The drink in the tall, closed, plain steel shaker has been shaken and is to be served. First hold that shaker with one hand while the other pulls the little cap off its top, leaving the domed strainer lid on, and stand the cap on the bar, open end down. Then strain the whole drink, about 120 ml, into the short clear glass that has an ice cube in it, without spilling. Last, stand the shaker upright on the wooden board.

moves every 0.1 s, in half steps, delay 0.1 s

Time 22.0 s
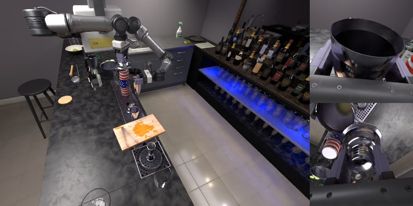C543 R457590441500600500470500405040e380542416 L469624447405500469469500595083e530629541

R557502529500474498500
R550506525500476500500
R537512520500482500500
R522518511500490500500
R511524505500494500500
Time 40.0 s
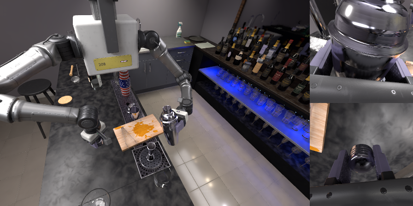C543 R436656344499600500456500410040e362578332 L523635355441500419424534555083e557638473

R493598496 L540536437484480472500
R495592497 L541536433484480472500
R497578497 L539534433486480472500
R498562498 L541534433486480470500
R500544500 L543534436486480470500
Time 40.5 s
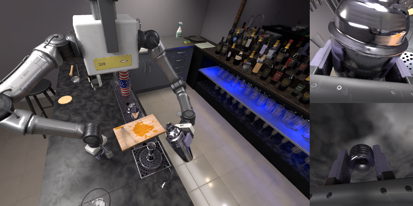C543 R434682343499600500456500410040e365592334 L533645337457500410428560534083e547645461

R500532500 L541534435488480469500
R500520500 L539530435490480469500
R502510498 L538528439490480469500
L535528442491480467500
L530526447493480468500
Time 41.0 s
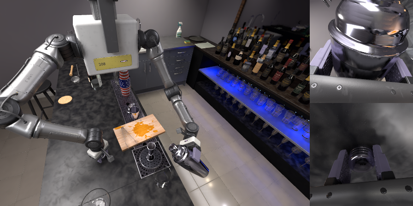C543 R434690343500600500456500410040e367597335 L543653322472500404442580517083e535649444

L524520454496482472500
L518516465497484475500
L513510476498490481500
L507504487498494489500
L503500495
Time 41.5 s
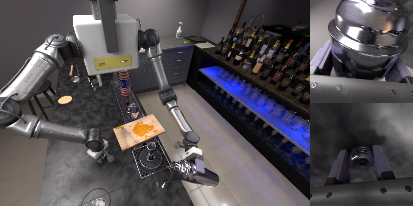C543 R434690343500600500456500410040e367597335 L550660310488500401464593504083e526648431

L500500498498498498500
hold
hold
R500502500500500500524
hold
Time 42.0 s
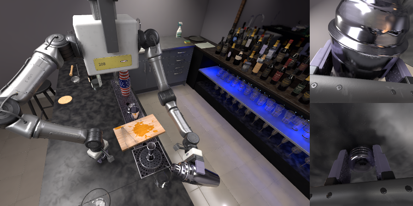C543 R434690343500600500456500410040e367597335 L550660309490500401466594503083e525648430

hold
hold
hold
hold
hold
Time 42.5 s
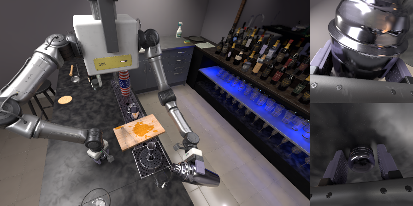C543 R434690343500600500456500410053e367597335 L550660309490500401466594503083e525648430

hold
R500498498 L500498500500500498500
R500492498 L500498500499500494500
R500484500 L498500500498500489500
R500470500 L496500499498500483500
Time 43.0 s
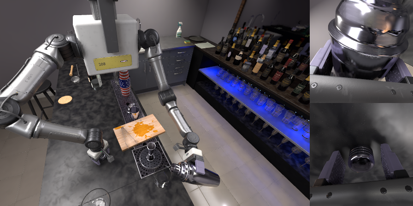C543 R434690343500600500456500410064e367597335 L550660309490500401467594503083e525648430

R500456498498500498530 L494500501497500477500
R502440498498498491500 L492498500497500469500
R504428499497498485500 L492496500496500464500e499504504
R505418497493496478500 L492492500496500464500
R507412497491496474500 L492488500496500464500
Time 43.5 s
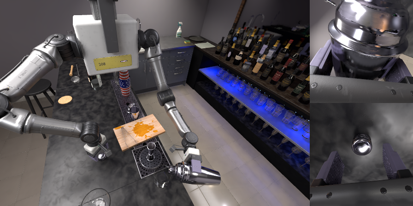C543 R434678343504600499457501410070e361590334 L548660309490500401487599501083e524649430

R504410499490494469500 L492484500497500469500
R507410497490494469500e436460519 L492484500498500473500
R507416497492496472500e447464519 L496486501498500479500
R507428497493496476500 L498488500497500485500
R504450501494496482500 L498490500498500489500
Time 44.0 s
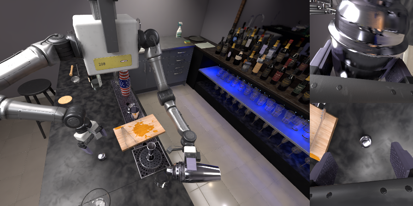C543 R436652343532594491462504408094e345579339 L546657309490500401518598498083e524649432

R502468500496498489500 L496490499498500491500
R502486498499500494500 L498492500498500489500
R500496498 L498492500498500489500
L498492500500500492500
L498490500500500492500
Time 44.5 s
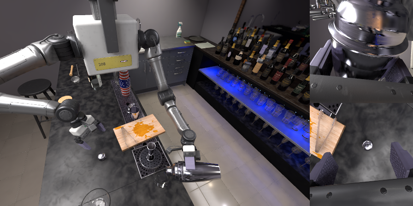C543 R436644343541590489464505407094e340577341 L545655309490499401528596497083e524649433

L498490500498500491500
L496492499498500491500
L496494501498500491500
L498492502500500492500
L498492500500500492500
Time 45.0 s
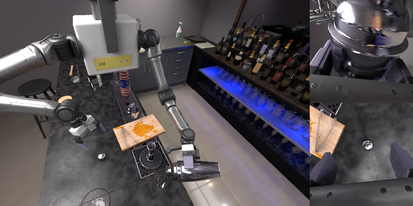C543 R436645343541590489464505407094e340577341 L544653309490499401536593496083e525650433

L498492498500500492500
L498494500499500494500
L498494500499500494500
L498494502499500494500
L496492499497500493500
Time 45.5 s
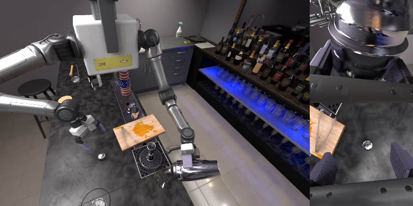C543 R436645343541590489464505407094e340577341 L544652310490500401542591496083e526649434

L496494499497502493500
L496494499499502494500
L498494500499500496500
L500494500499500496500
hold
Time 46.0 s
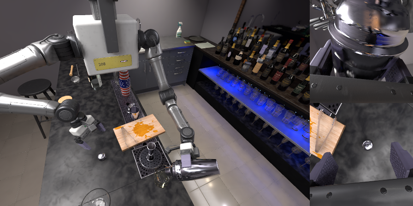C543 R436645343541590489464505407094e340577341 L543650310489500401547588494083e526649434

L498498500501500496500
L498496500
L498496500498500498500
L500496500498500498500
hold
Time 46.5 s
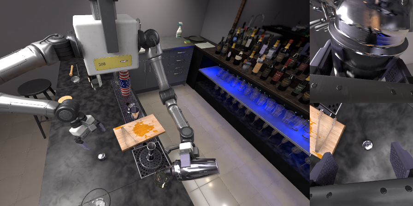C543 R436645343541590489464505407094e340577341 L542650310489500401550587494083e527649435

L500498500500500498500
L500496500498500498500
L498496500498500498500
L498498500500500498500
L500498500500500498500
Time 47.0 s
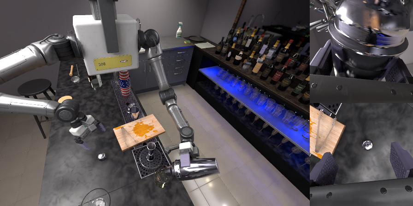C543 R436645343541590489464505407094e340577341 L542649310489499401551586494083e526650435

hold
L500498500498500498500
hold
hold
hold
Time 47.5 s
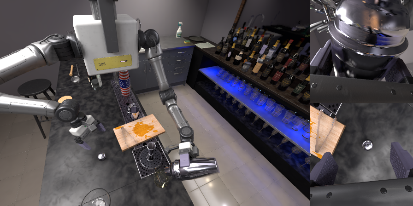C543 R436645343541590489464505407094e340577341 L542649310489499401553585493083e527650435

hold
hold
hold
hold
hold
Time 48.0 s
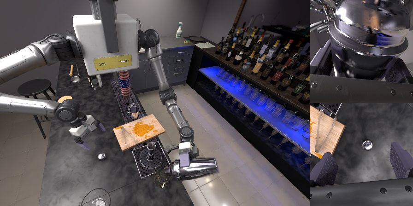C543 R436645343541590489464505407094e340577341 L542649310489499401553585494083e527650435

hold
hold
hold
hold
hold
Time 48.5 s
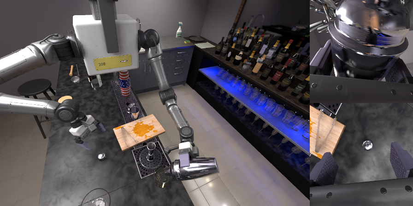C543 R436645343541590489464505407094e340577341 L542649310489499401553585494083e527650435

hold
hold
hold
hold
hold
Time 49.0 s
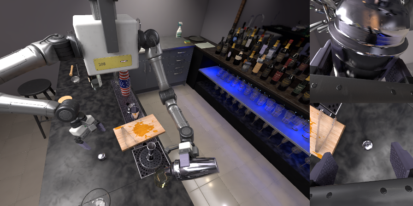C543 R436645343541590489464505407094e340577341 L542649310489499401553585494083e527650435

hold
hold
hold
hold
hold
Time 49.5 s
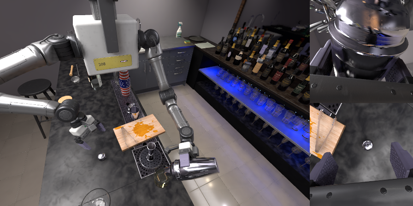C543 R436645343541590489464505407094e340577341 L542649310489499401553585494083e527650435

hold
hold
hold
hold
hold
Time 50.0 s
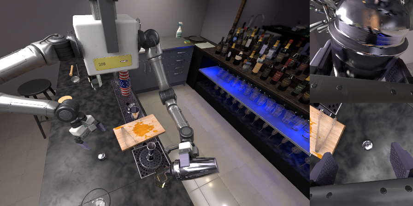C543 R436645343541590489464505407094e340577341 L542649310489499401553585494083e527650435

hold
hold
hold
hold
hold
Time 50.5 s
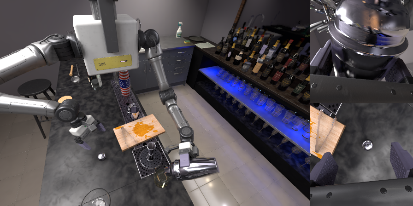C543 R436645343541590489464505407094e340577341 L542649310489499401553585494083e527650435

hold
hold
hold
L498496500500500498500
hold
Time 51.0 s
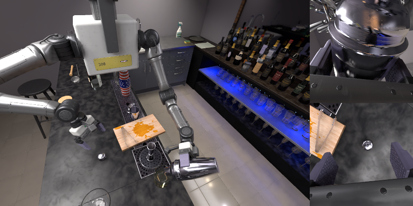C543 R436645343541590489464505407094e340577341 L542649310489499401553585494083e527650435

L498496500499500496500
L498496500499500496500
L498496500499500496500
L498496500
L498496500499500496500
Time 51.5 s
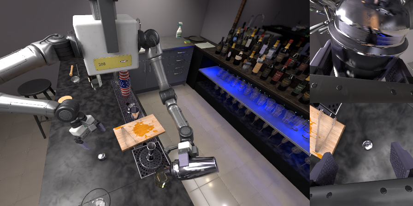C543 R436645343541590489464505407094e340577341 L541649310489499401556583493083e527649435

hold
L498496500501500496500
L498496500501500496500
L498496500499500496500
L498496502499500496500
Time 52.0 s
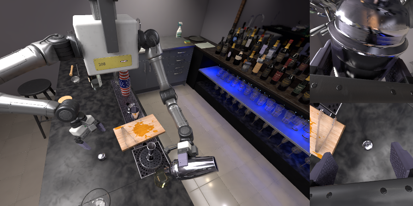C543 R436645343541590489464505407094e340577341 L541648310489500401558581494083e528649435

L496496501499500496500
L498496500
L498496500498500498500
L498496500499500496500
L498498500499500496500
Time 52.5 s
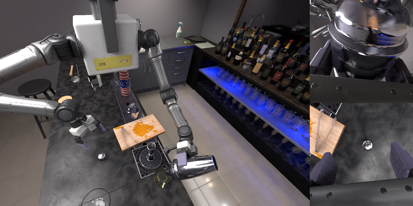C543 R436645343541590489464505407094e340577341 L540647310489500401561579493083e528649436

L498496500499500496500
L496496499499500496500
L496496501499500494500
L494494501500500492500
L494494501500500492500
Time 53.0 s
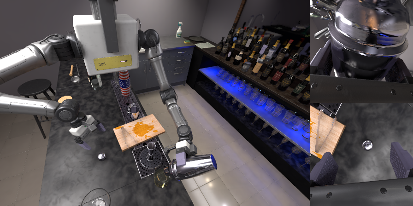C543 R436645343541590489464505407094e340577341 L539647310489499401564576492083e528650436

L494492501498500491500
L494494501498500489500
L492494500500500490500
L492492498500500492500
L494492499498500491500
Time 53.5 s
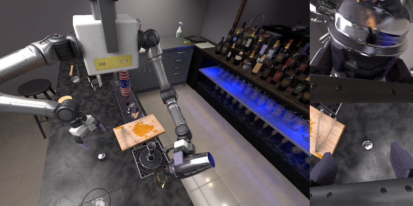C543 R436645343541590489464505407094e340577341 L537645310489500401571570492083e529649437

L494494501498500489500
L493494503498500489500
L492494500498500489500
L492494500498500491500
L492494500500500492500
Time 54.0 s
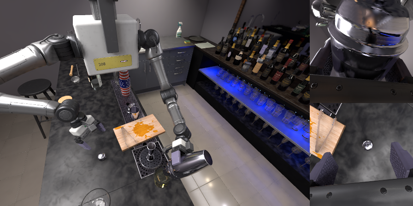C543 R436645343541590489464505407094e340577341 L535644311489499401577564491083e529650437

L492494500500500490500
L492494500498500489500
L492494500498500491500
L494494501498500491500
L492494500500500490500
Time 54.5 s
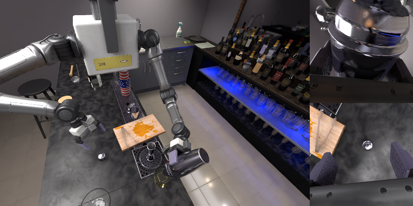C543 R436645343541590489464505407094e340577341 L533642311489499401583556491083e528650437

L492496500500500490500
L490496500498500491500
L491496502498500491500
L491494502498500489500
L492494500498500489500
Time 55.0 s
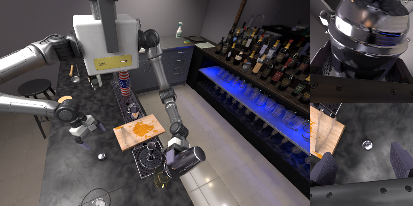C543 R436645343541590489464505407094e340577341 L531641311489500401587548490083e527651438

L492496500500500492500
L494498501499500494500
L496498501499500496500
hold
L500498500500500498500
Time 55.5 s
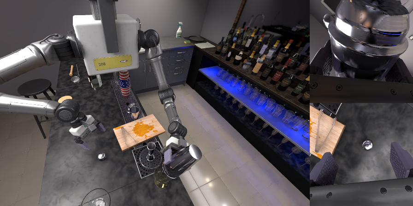C543 R436645343541590489464505407094e340577341 L529641311489500401590542490083e525651438

hold
hold
L500498498
hold
L504498499499500504500
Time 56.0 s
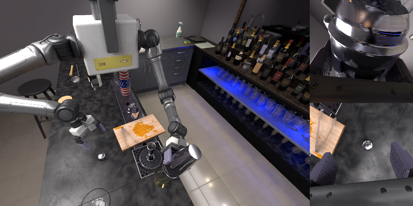C543 R436645343541590489464505407094e340577341 L529641311489500401591541490083e525651438

L508500500500500510500
L517500498502500517500
L523502497503500525500
L529504496503500531500
L531504497504500536500
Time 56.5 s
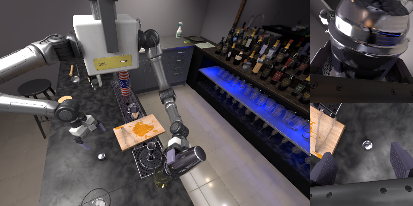C543 R436645343541590489464505407094e340577341 L531641311489500401586549490083e527651437

L529506496504500538500
L528508496504500538500
L528510496504500538500
L525510497504500538500
L516508503504500538500
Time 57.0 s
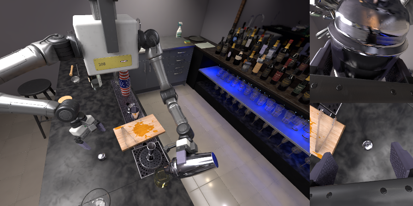C543 R436645343541590489464505407094e340577341 L540643310489500401562578493083e528649436

L505506513504502536500
L490500528504506536500
L477494540504508536500
L462490553504508536500
L452488561506510536500
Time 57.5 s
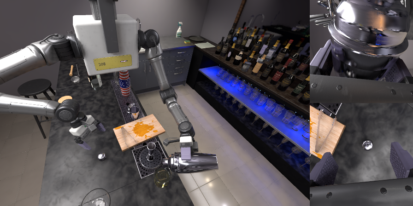C543 R436645343541590489464505407094e340577341 L540644314486500401534594495083e528651440

L446486568506512536500
L446484570506510536500
L443486573506510536500
L441488575508512537500
L441490575509512535500
